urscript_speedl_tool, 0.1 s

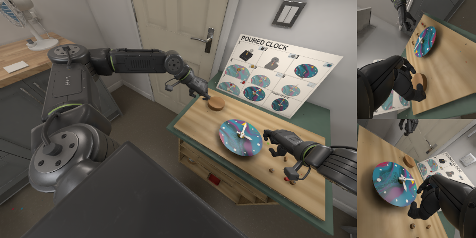R 323 405 182, 8 98 19, -14 -18 97, 14, tips 14 21 91, 14 58 92, 5 37 62, -8 33 55, -18 33 48. L 95 382 401, 19 95 26, -89 6 45, 18, tips 14 -18 90, 14 -61 91, 5 -37 62, -8 -34 55, -18 -33 50. Base. Camera 503, 0 80 59, 100 0 0

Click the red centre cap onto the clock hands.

speedl(in_tool([-0.158, -0.193, 0.038, 0.32, 0.06, 1.05]), a=5) # right
rq_move(210) # right
set_thumb([0.000, 0.000, 0.000]) # right
set_index([0.000, 0.000, 0.000]) # right
set_middle([0.000, 0.000, 0.000]) # right
set_ring([0.000, 0.000, 0.000]) # right
set_little([0.000, 0.000, 0.000]) # right
speedl(in_tool([0.001, -0.004, -0.001, 0.00, 0.00, 0.00]), a=5) # left
rq_move(198) # left
set_thumb([0.000, 0.000, 0.000]) # left
set_index([0.000, 0.000, 0.000]) # left
set_middle([0.000, 0.000, 0.000]) # left
set_ring([0.000, 0.000, 0.000]) # left
set_little([0.000, 0.000, 0.000]) # left
set_base([0.000, 0.000, 0.00])
